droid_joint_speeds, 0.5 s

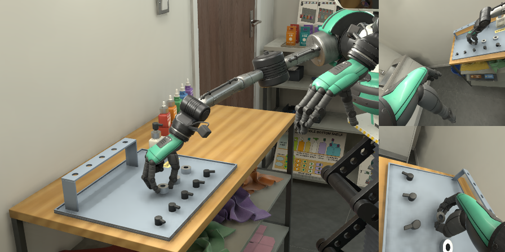R joints 85 -10 -82 31 54 -52 36, 691 86 28, 0 0 -100, 97 23 0, 23, tips 15 27 124, 24 65 125, 7 66 125, -9 40 63, -21 39 57. L joints 1 69 47 133 80 -101 28, 370 364 274, 0 0 -100, -100 0 0, 96, tips 15 12 123, 21 -106 124, 4 -106 125, -13 -107 122, -28 -104 102. Torso joints 230. Base. Camera 797 1288 636, -14 -93 -34, -99 16 -3

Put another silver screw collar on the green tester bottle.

[0.05, 0.86, 0.04, 1.25, 0.06, -0.29, 0.07, 0.92, 0.001, 0.008, -0.001, -0.001, -0.005, 0.000, 0.000, -0.004, -0.001, 0.000, -0.001, -0.007, -0.001, 0.002, -0.007, 0.00, 0.00, 0.00, 0.00, 0.00, 0.00, 0.00, 0.00, 0.000, 0.000, 0.000, 0.000, 0.000, 0.000, 0.000, 0.000, 0.000, 0.000, 0.000, 0.000, 0.000, 0.000, 0.000, -0.001, 0.000, 0.000, 0.000]
